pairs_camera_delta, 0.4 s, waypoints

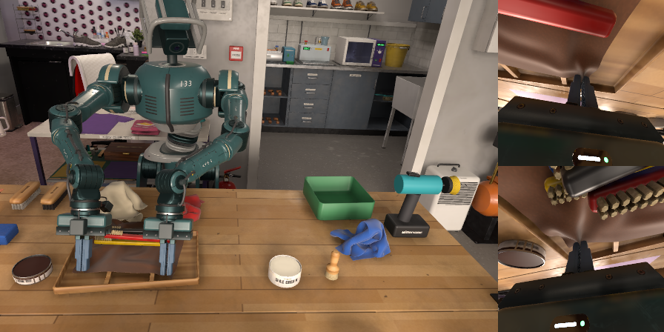R -394 235 810, -3 100 -4, 100 3 5, 2. L -196 246 813, -4 100 -7, 100 5 5, 4. Base. Camera 604, 6 -90 -43

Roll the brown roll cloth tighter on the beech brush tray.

R: position x=-4 y=-5 z=-5 rotation rx=-1.3 ry=+0.0 rz=+1.6 grip=-2 | L: position x=+3 y=-6 z=-4 rotation rx=-0.8 ry=+0.1 rz=-1.8 grip=+2 | base forward=+0 left=+0 turn_left=+0.0
